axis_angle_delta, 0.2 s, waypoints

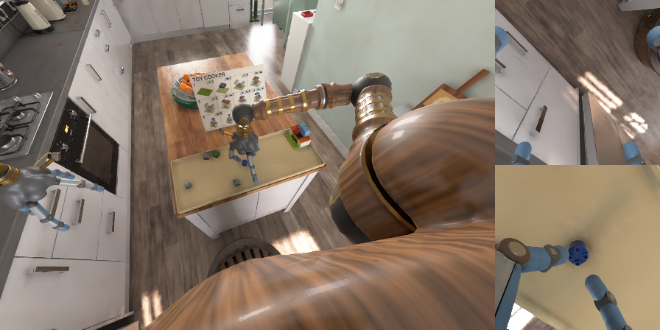R 536 -212 67, 0 0 -100, -6 -100 0, 36, tips 0 -28 179, 146 0 158, 0 28 179, -143 0 160. L 579 504 162, 0 0 -100, 0 -100 0, 195, tips 0 110 179, 110 0 179, 0 -110 179, -110 0 179. Camera 99 -27 766, 48 -22 -85, -42 -91 0

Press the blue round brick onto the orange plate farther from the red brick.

right position: 0.0 0.0 -0.8; rotation: 0.60 -0.23 -0.77 0.3; gripper: 3.6; thumb: 0.0 0.0 0.1; index: 0.0 0.0 0.0; middle: 0.0 0.0 0.0; ring: -0.4 0.0 -0.4
left position: 0.0 0.0 0.0; rotation: 0.65 -0.75 -0.11 0.1
